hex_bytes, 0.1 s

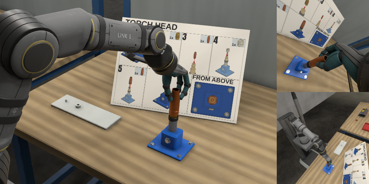R 106 490 808, 3 100 -4, 76 0 65, 17, tips 13 25 104, 20 54 105, 3 55 105. Base. Camera 660, 1 51 86, 100 -2 0

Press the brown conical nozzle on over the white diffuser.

7FE800812800800800F86800800800800800800800800800800800800
